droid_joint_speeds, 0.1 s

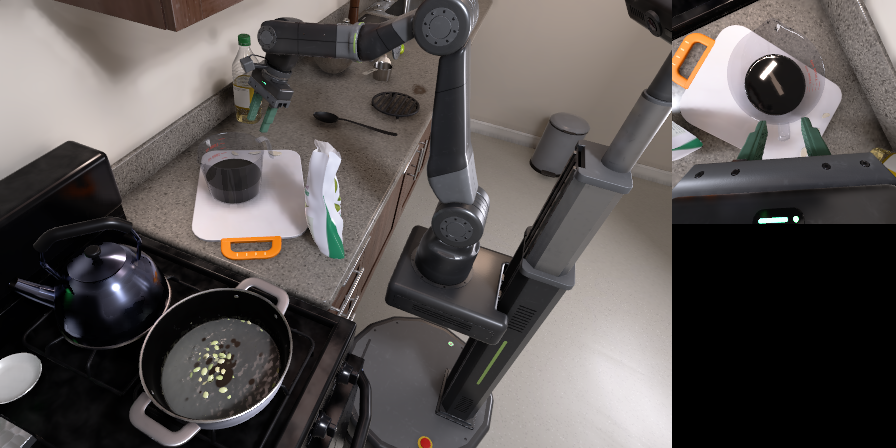R joints 0 26 73 16 66 -71, 608 -9 1106, 27 25 -93, 90 -41 15, 45. Torso joints 450. Camera 89 822 1685, 23 -69 -69, -92 -39 8

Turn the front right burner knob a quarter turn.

[-0.66, -0.18, 0.23, -0.72, -0.39, 0.74, 0.59, 0.000]
